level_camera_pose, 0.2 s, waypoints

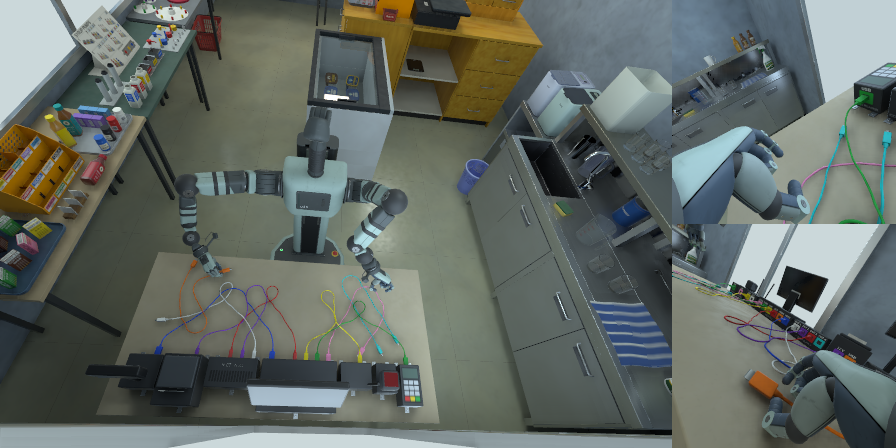R -365 1327 580, 49 86 -14, 34 -34 -88, 12, tips 14 23 90, 14 57 92, 5 36 62, -8 33 55. L 332 1202 471, -1 91 -42, -100 0 2, 22, tips 14 -16 90, 14 -63 91, 6 -36 62, -8 -34 56. Base. Camera 1336, 10 83 55, 99 -12 0
R409832395549586486534466412012t500500500i500500500m500500500r500500500 L583800368499591458400500502022t500500500i500500500m500500500r500500500 B500500500

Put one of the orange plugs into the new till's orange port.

R409833395549586486534466412012t500499500
